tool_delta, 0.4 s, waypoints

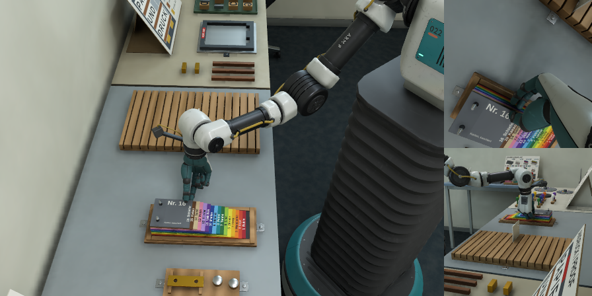R -97 990 722, -13 67 -73, 10 74 66, 10, tips 16 34 124, 24 59 125, 6 60 126, -10 41 62, -22 39 57. Base. Camera 1853, 0 74 68, 100 0 0

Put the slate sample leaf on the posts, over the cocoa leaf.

R503497455489485481499t499501500i501501501m500500500r500500503l501501501 B500500500
